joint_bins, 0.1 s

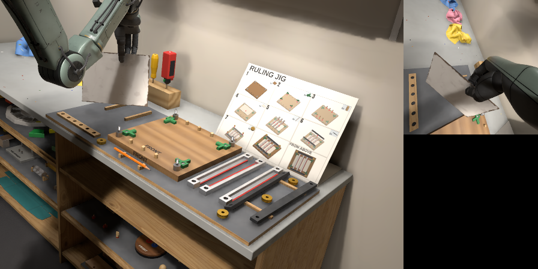R joints -12 22 110 15 -108 -25, 583 167 1006, -12 -11 -99, 71 69 -16, 0, tips 20 51 147, 26 68 148, 5 65 149, -16 68 144. Torso joints 697. Base. Camera -349 -937 1406, 72 55 -42, 64 -75 12

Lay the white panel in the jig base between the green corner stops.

131 124 135 121 128 142 0 128 128 128 128 128 128 128 128 128 128 127 128 128 128 128 128
